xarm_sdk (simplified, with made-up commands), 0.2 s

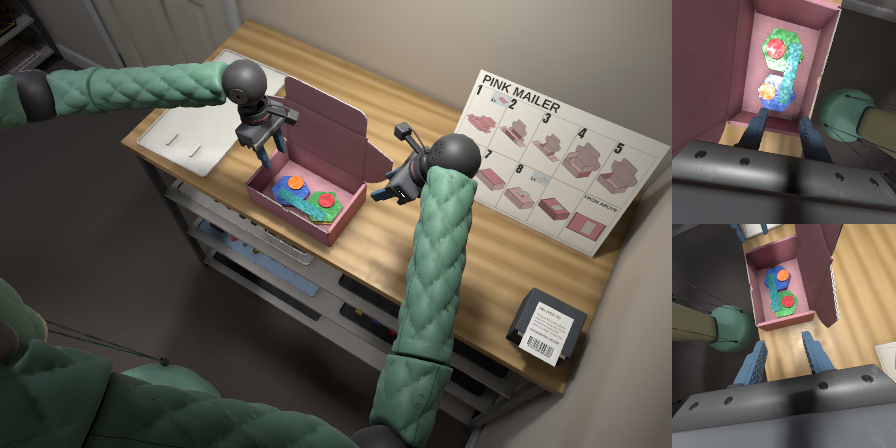R 741 -410 228, -3 57 -82, 100 -2 -5, 50. L 714 -137 169, -1 -20 -98, -100 2 0, 44. Base. Camera 216 -646 1095, 40 28 -87, 54 -84 -2
right.set_servo_cartesian([741.2, -410.0, 228.5, -176.2, -35.0, 86.7])
right.set_gripper_position(384)
left.set_servo_cartesian([714.3, -136.8, 169.2, 179.8, -11.4, -91.2])
left.set_gripper_position(340)
base.move(0.0, 0.0, 0.0)

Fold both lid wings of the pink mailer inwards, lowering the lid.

right.set_servo_cartesian([753.5, -410.0, 230.2, -176.4, -35.0, 86.9])
left.set_servo_cartesian([724.3, -85.0, 203.0, 179.0, -19.5, -90.5])
left.set_gripper_position(371)
